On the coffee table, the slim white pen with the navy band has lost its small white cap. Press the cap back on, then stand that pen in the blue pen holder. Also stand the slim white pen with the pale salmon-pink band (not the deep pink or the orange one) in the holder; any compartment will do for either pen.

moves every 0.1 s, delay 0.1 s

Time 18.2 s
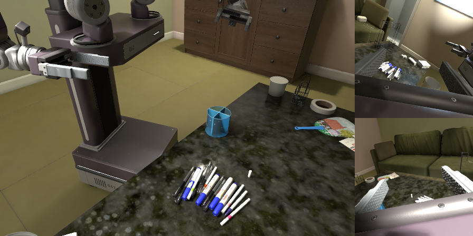C535 R449562395598507482483488402110e385494410 L553559496470507405406479528110e530509551

hold
R500501500 L500501500
R500505500e500505500 L500505500e500505500
R500510500e500511500 L500510500e500511500
R500515501e501516501 L500516500e500516500
R500520501e500520500 L500520500e500520500
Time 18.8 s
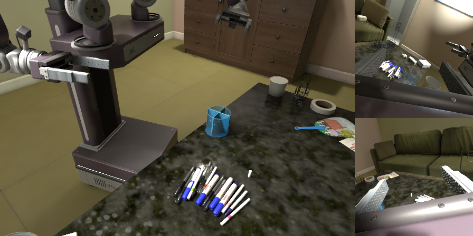C535 R448565395598507482483488402110e385497410 L553561496470507405406479528110e530511551

R500525500e498525498 L500525501e501524500
R500524500e498525498 L500524501e501524500
R500523500e499523499 L500523500e501523500
R500521500e500521500 L500521500e500521500
R500521500e500521500 L500521500e500521500
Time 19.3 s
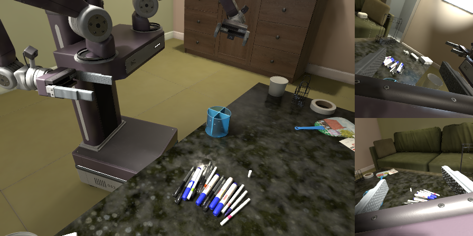C535 R448578395598507483483488402110e384509409 L553575496470507405406479528110e531523551

R500519500e501520501 L500519500e500520500
R500520500e501520501 L500520500e500521500
R500521500e500521500 L500521500e500521500
R500520500e500521500 L500520500e500521500
R500520500e500521500 L500520500e500521500
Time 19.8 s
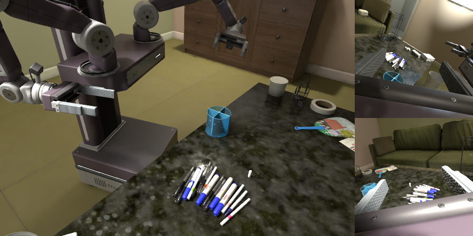C535 R448588395598507483483488402110e384520409 L553585496470507405406479528110e531535551

R500521501e500521500 L500521500e500521500
R500521501e500521500 L500521500e500521500
R500521500e500521500 L500521501e500521500
R500520500e501520500 L500520501e500521500
R500520500e501520500 L500520500e500521500
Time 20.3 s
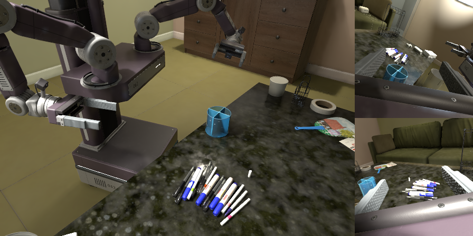C535 R448601395598507483483488402110e384532409 L553597496470507405406479528110e531546551

R500521500e500521500 L500521500e500521500
R500520500e500521500 L500521500e500521500
R500520500e500520500 L500520500e500520500
R500518500e501518501 L500518500e499518500
R500514500e503514503 L500514500e498516500
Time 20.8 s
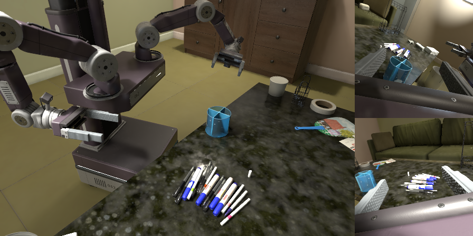C535 R448612395598507483483488402110e384543409 L553608496470507405406479528110e531557551

R500508501e503508503 L500508500
hold
R500500500
hold
hold
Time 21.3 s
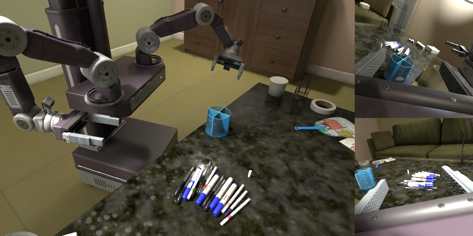C535 R448615395598507483483488402110e385547410 L553611496470507405406479528110e530561551

hold
R505501500500498501497 L500502493502499499493
R511503500501496503488 L501504484504498499474
R521507500501492507500 L502507470506496498500
R530510500501489510490 L503510459509495497460
R536511500502488511500 L503512452511494496478
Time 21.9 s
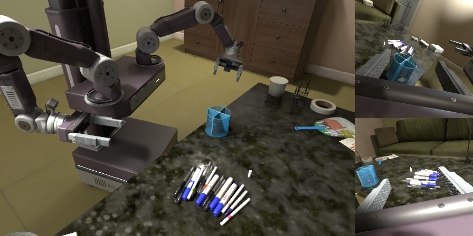C535 R453616395599512489490489401098e390545407 L553613489473512405405479524084e530558547

R538511499502488512490 L503513449512494495473
R540511499501488513500 L504513448512493495500
R541511499500488514490 L504513449512493496489
R542511499500489514500 L504512449512493496500
R542511498499490515490 L503512449513493495500
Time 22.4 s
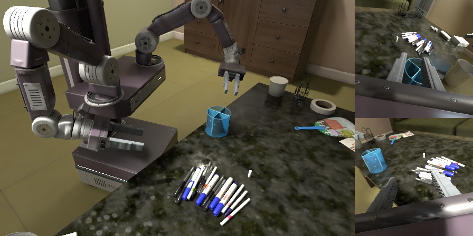C535 R474622394593534512516493402068e415537399 L554620462485533407402484510030e525548530

R542511498498491515500 L503512449513493495500
R542510497497491515490 L504512450512493495500
R542510497496491515500 L504511450511493495500
R543510497495492515489 L504511450511493495500
R543510496494492515500 L503510451512493496500
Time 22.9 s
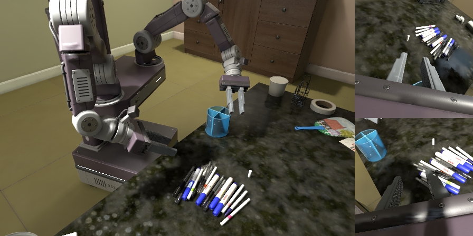C535 R497629392576558528536498407048e439533402 L555627435499554416400492496030e517544511

R543510495494492515495 L503509455511493496500
R542510495493493514500 L503506466508495496500
R542510495491494514500 L502503479504496497500
R542510495490494514500 L501500490
R542510494490494513500
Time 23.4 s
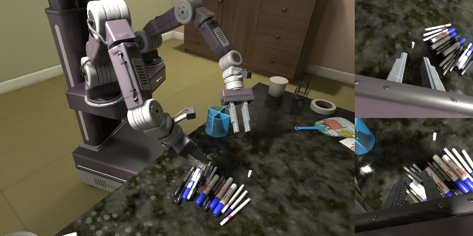C535 R519635389552580530549500413032e458536407 L556632414510567426401500486030e510547498

R541511493489494513500 L500499500500500500500
R540512492487495512500
R538512492486495511500
R537513492485495510500
R535515491485495509500
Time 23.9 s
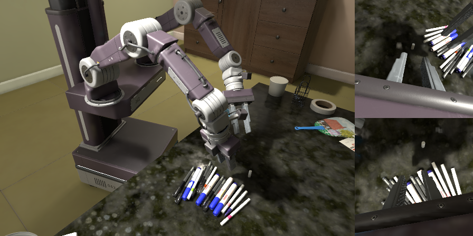C535 R540641385528594518559498420032e477549410 L556632413511567426401500485030e510547497

R532516491484495508500
R526517491484495505500
R521516492485495503500
R513513494488496502500
R507509496492498501500
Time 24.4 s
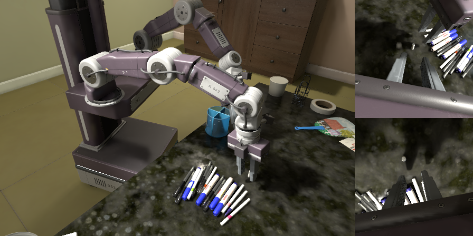C535 R556650380514599495568487428032e491571415 L556632414511567426401500485030e510547497

R503503498495499500500
hold
R500499500
hold
hold
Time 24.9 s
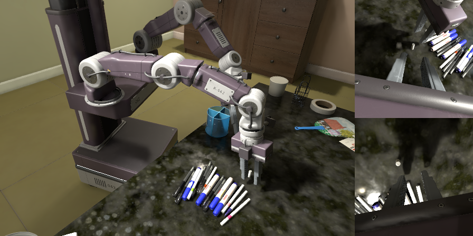C535 R558652379513598487570482431032e493574417 L556632414511567426401500485030e510547497

hold
hold
R498498501 L499499501
hold
hold
L499499501
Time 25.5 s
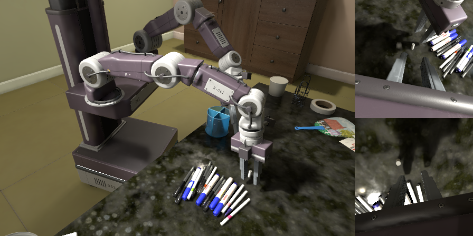C535 R558652379513598487570482431032e493573417 L556632414511567426401500485030e510547497

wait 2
R500499501500500500497
R501501500500500500496
R501503499
R501504499499500499497
R500504500
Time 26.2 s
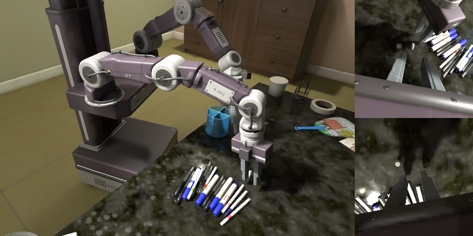C535 R558653379513598487570482431028e493576416 L556632414511567426401500485030e510547497

R500504501500500500497
R500504500
R500505500500500500497
R500504500
R500504500500500500497
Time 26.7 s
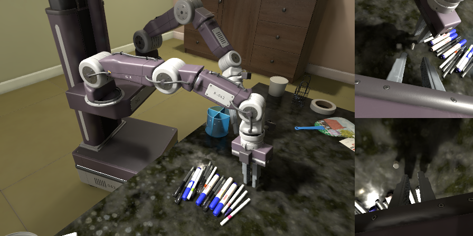C535 R559656378513598487570481431019e494578416 L556632414511567426401500485030e510547497

R500504500
R500504500500500500497
R500504500
R500504499
R499505500
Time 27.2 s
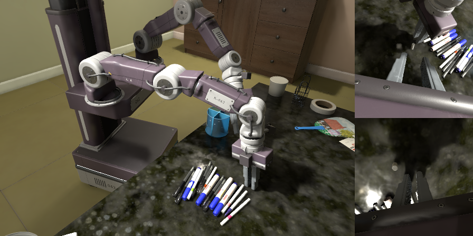C535 R559659378513598487570482431013e494583416 L556632414511567426401500485030e510547497

R499499501
hold
hold
hold
hold
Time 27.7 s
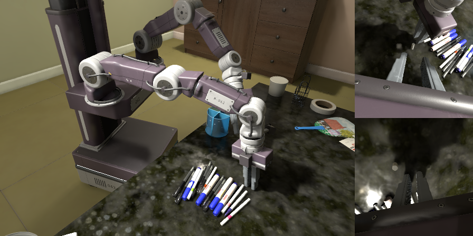C535 R559659378513598487570482431013e494583416 L556632414511567426401500485030e510547497

hold
R496499497
R493499494
R491499492
R492499492
R492499493
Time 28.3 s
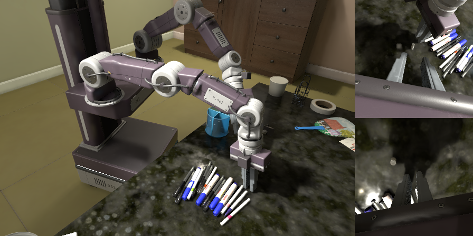C535 R557659376513598487570482431013e493579415 L556632414511567426401500485030e510547497

R492499494
R492500493
R492500493499500500497
R494500495
R497500498500500500497
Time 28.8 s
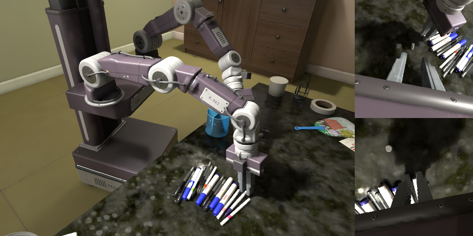C535 R553659372513598487570481431010e491575413 L556631414511567426401500485030e510547497

hold
hold
hold
hold
hold
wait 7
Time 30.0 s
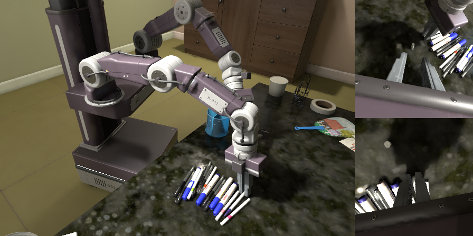C535 R553659372513598487570481431008e491574412 L556632414511567426401500485030e510547497

hold
R500499501 L500500500
R500496501 L501502496
R499492502500499500500 L502506490
R497484503500497499500 L504512481
R496479504500494499500 L505519473
R495479505500490500500 L506522469
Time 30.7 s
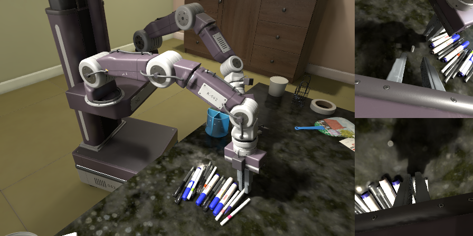C535 R552654372514598487572481433008e490571413 L557636408511567426401500485030e511552494

R494483507501485500500 L506521469
R493486508502482498500 L505516477
R493488508501481498500 L503510486
R493490508501482497500 L502504494
R493492509501482496500
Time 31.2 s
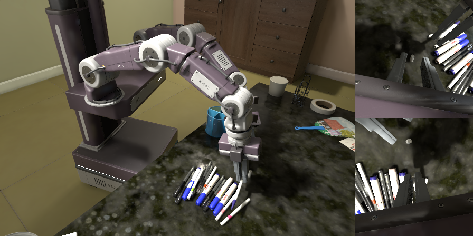C535 R549647376520598493588479457008e486559413 L559645395511567427401500485030e513568486

R492492509502481495500
R492492510502481495500
R492492511501482494500
R491493511501482493500
R490493511501482493500
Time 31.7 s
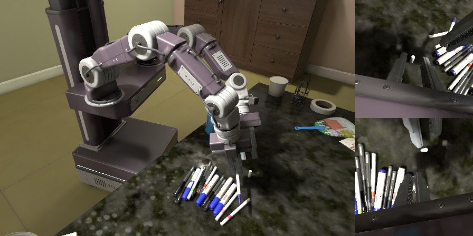C535 R545643381530595503595470487008e480550412 L559645395511567426401500485030e513569486

R490493511501483492500
R490493512500483491500
R490494512500483491500
R490494513500483490500
R489494513499484489500
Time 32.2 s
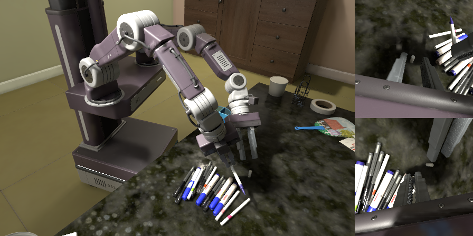C535 R541641386541590514589457513008e473543412 L559645395511567426401500485030e513569486

R489494513499484489500
R489494513499484489500
R488494513498485488500
R488494514497485487500
R488494514497486488500
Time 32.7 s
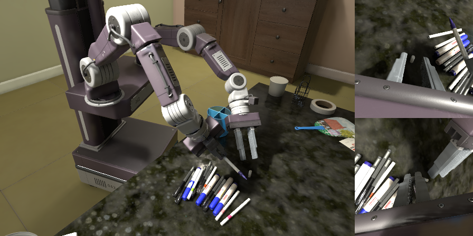C535 R535638393555580525569440540008e467539410 L559645395511567426401500485030e513569486

R489495512498487489500
R492496509498490491500
R495497506498494494500
R497498504499497497500
hold
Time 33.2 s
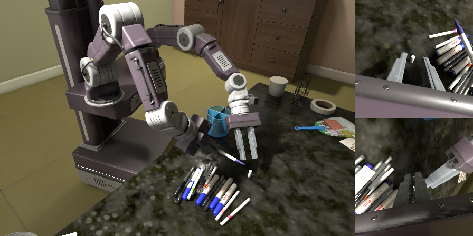C535 R531636398562572532551432553008e463538408 L559645395511567426401500485030e513569486

hold
hold
L500501499
L500505497
L500510494
L501514492
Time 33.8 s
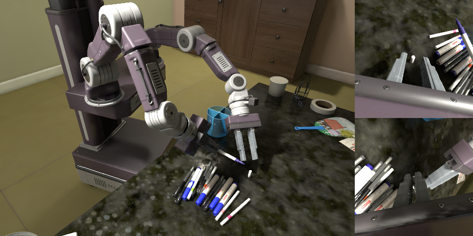C535 R531636398562571532550432553008e463538408 L560646395511567426401500485030e513571485

L502515491
L502514490
L501510491
L501507493
L501504495
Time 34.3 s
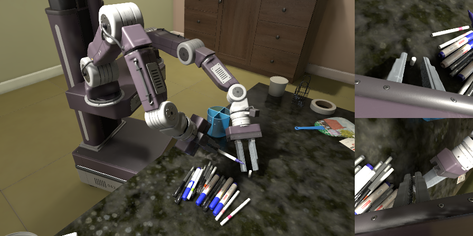C535 R531636398562571532550432553008e463538408 L560654389511567426401500485030e513584483

L500502497
L500500499
L500499500
hold
L499499501500500500470
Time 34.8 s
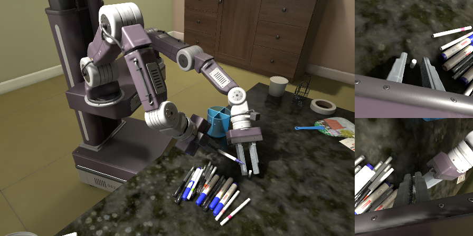C535 R531636398562571532550432553008e463538408 L561656388511567426401500485030e513589483

hold
hold
hold
hold
hold
R498498503499498498500 L500496502
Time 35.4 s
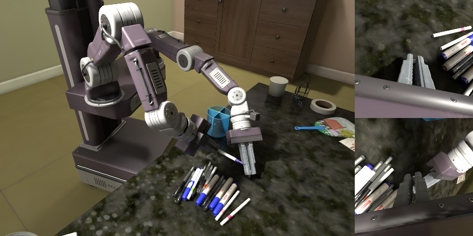C535 R531636398562571532550432553008e463538408 L560656388511567426401500485008e513589483

R496497505497497496500 L499491504
R492496507495494493500 L497480508
R490495510493492490500 L495470513
R489494512492491488500 L493461516501500502500
R488493513491490487500 L489455517501499504500
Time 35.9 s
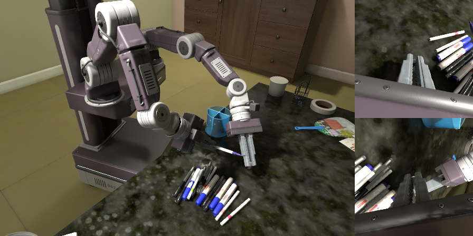C535 R527634402567567533537432564008e461536408 L560646391511567426401500485008e513577484

R487493512491489487500 L486452517502499505500
R487493513491489487500 L484451515503499507500
R487494513491490487500 L481452513503499508500
R487494513491490487500 L478453511503498508500
R487493513491490487500 L475453509503498508500
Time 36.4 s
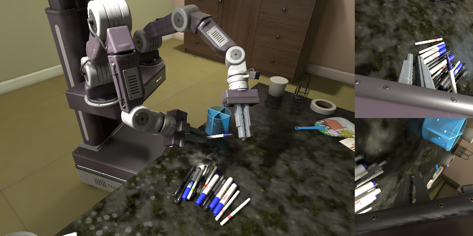C535 R521631408575556535508439579008e457535407 L552621399506570429402490482008e508553490

R487493514491489488500 L473454507504498509500
R486494514491489488500 L471456506504498510500
R486494514491490487500 L469457504504498511500
R487494513492490487500 L466460503504498512500
R488495512493491489500 L465465504505497514500
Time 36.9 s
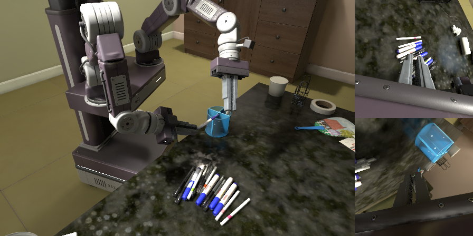C535 R514628415580544541480455587008e453536403 L537598402497575434406475476008e499539495

R491496509494493492500 L469476505505496515500
R494497506496495495500 L476486507505497514500
R497498503498497497500 L485495506504498511500
L493500505503499508500
R500499501 L497502503501499504500
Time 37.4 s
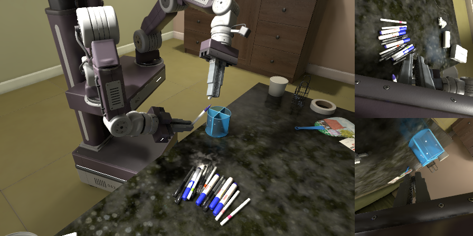C535 R511627418580539545467465588008e451538400 L525590405483578440415458469008e496537496

L499500502
hold
hold
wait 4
R501499501
hold
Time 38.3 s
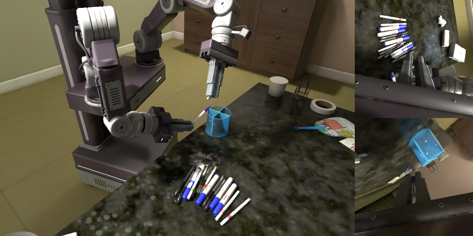C535 R511627418580539545467465588008e451538400 L524590405482578440416456468008e497537496

hold
hold
L502502504500500501500
L506505507
L509508511499499502500
L510509513
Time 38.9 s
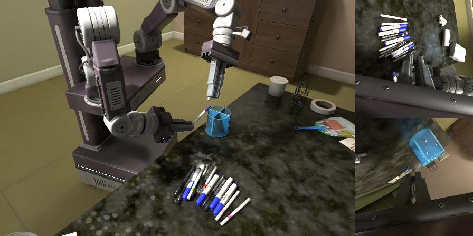C535 R511627418580539545467465588008e451538400 L526591406481578440417455468008e498537496

L510509513499499501500
L508509511500499501500
L504509508500500501500
L500508505
L497507503
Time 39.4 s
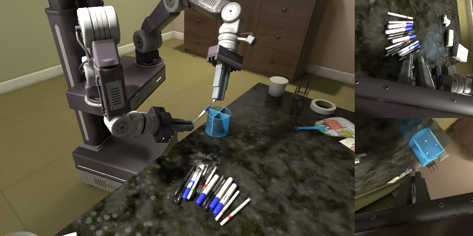C535 R511627419580539545467465588008e451538400 L530597412480577439418453467008e500537499

L495507503
L495506502
L496504501
hold
L499499501
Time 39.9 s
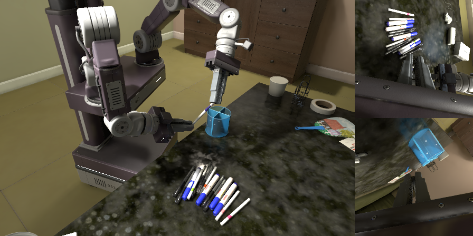C535 R511627419580539545467465588008e451538400 L529600412479577439418453467008e500536499

hold
hold
L498502501
L496505502
L494507502
L494508502
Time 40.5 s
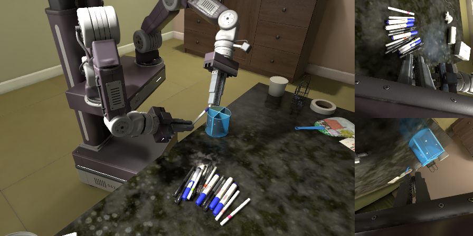C535 R511627418580539545467465588008e451538400 L528602413479577439418452467008e499535499

L494509502
L493509503
R500498500 L492510503
L492510502
L494508501
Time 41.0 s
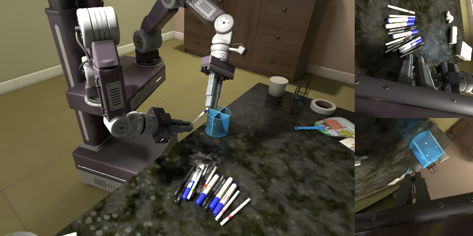C535 R510628419579540546467465588008e451539400 L526605413481576438418453467008e498534500

L496505501
L498501501
L500498501
L500499501
hold
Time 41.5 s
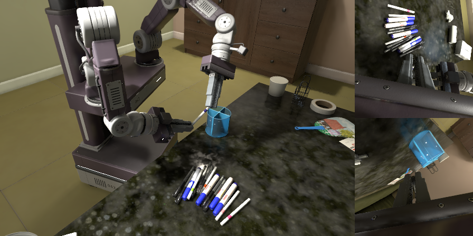C535 R511628419579540546467465588008e451538400 L526604413480577439418453467008e498534500

hold
L500499501
L501498501
L501498501
hold
hold
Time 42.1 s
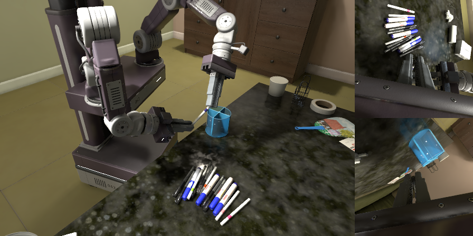C535 R511627418580539545467465588008e451538400 L526604413479577439418452468008e498535500

R499499501500500500532
hold
hold
hold
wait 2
R497500499
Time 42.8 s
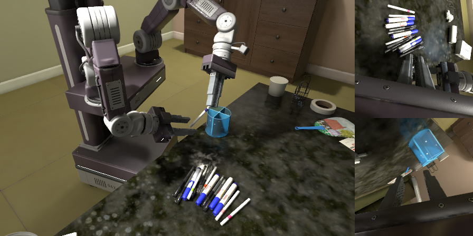C535 R511627418580539545467465588040e451538400 L526604413480577439418453467008e498535500

R491500497 L500499501
R487501491498499501500 L504497503500500499500
R486504483495498503500 L510495507500500497500
R492508475492496505500 L517491514499500494500
R501510469488493508500 L523488522499500489500
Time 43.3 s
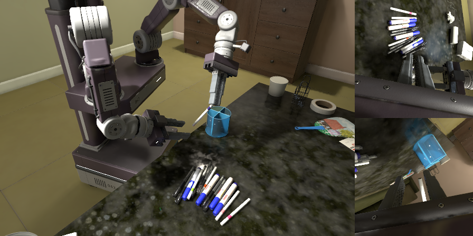C535 R506628414579542545467467588040e447538399 L529603414481577439417454467008e499535500

R509510464486492509500 L526486529499500485500
R512509461485493510500 L522486534499501483500
R512509460485493510500 L518488535499501483500
R512509459485493509500 L514492535499501482500
R513509458485493509500 L510498531499501483500
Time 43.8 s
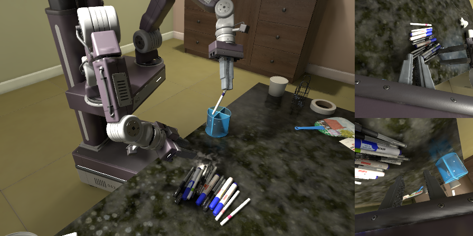C535 R510634393562567542458483589040e451538400 L542596430503577436407478470008e494526511

R513508458485493510500 L506504525499501484500
R513508459485493510500 L504508518499500488500
R512509459485493509500 L502508511500500492500
R511509461485492509500 L500505506500500496500
R511510463485492509500 L499502502
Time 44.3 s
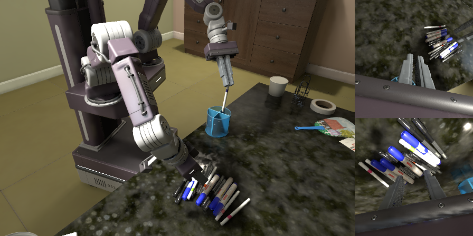C535 R515639372544584531448496585040e459546397 L545599440519573434404498471008e487520519

R510510465485493509492
R509511468485493509500
R508513472485492509500
R507514476485492510500
R505515480485493510500 L500499501
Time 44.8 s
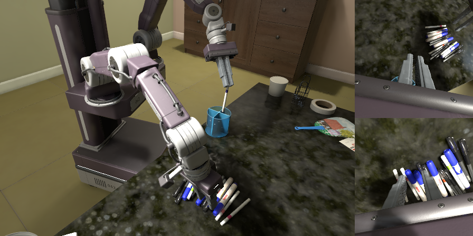C535 R520646352523597511435507575032e468559395 L545599440520573434404499471008e486520520

R503516484485493509500
R502514489488494507500
R501510495492495505500
R501505498495497503500
hold
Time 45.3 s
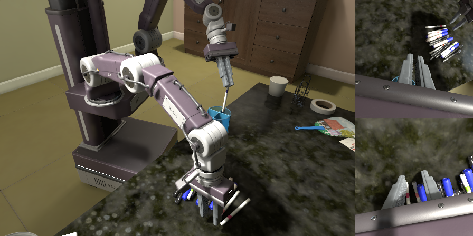C535 R521652346509599493426511566032e475567397 L545599440520573434404499471008e486520520

hold
hold
R500501500500500500481 L499505502
R501504499 L498513502
R502507499 L498522503
